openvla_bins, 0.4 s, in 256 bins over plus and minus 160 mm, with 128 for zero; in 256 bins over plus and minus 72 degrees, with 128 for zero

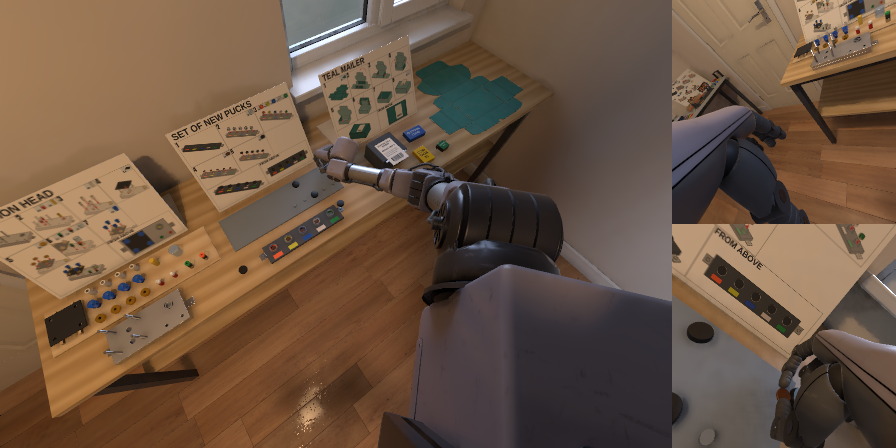R -44 -209 1042, 0 45 90, -57 -73 37, 5, tips 15 32 108, 22 59 110, 5 44 64, -12 42 57, -28 39 52. L -233 591 463, 0 45 90, 97 22 -11, 96, tips 15 12 123, 26 -105 124, 5 -106 125, -16 -106 122, -40 -102 103. Base. Camera 865, 0 -45 -89

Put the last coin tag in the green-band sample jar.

142 191 82 128 128 128 0 128 128 128 128 128 128 128 128 128 128 128 128 128 128 128 128 128 128 128 128 128 255 128 128 128 128 128 128 128 128 128 128 128 128 128 128 128 128 128 128
